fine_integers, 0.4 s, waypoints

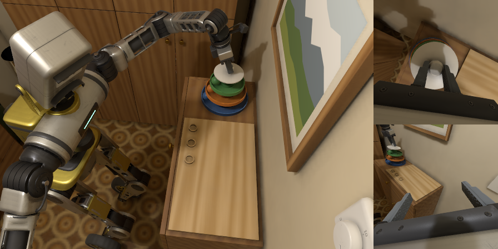R 352 -382 286, 66 71 -25, 73 -53 42, 110. L 484 388 178, 32 12 -94, 36 -93 0, 30. Base. Camera 522 -406 881, -14 57 -81, 97 26 1
35246,-38193,28580,-18705,-13822,-17631,11000,48377,38769,17779,-29877,-5526,-5244,3023,0,0,0

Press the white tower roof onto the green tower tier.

35241,-38200,28577,-18704,-13820,-17632,11000,48386,38786,15968,-29879,-5527,-5246,2038,7,1,-1
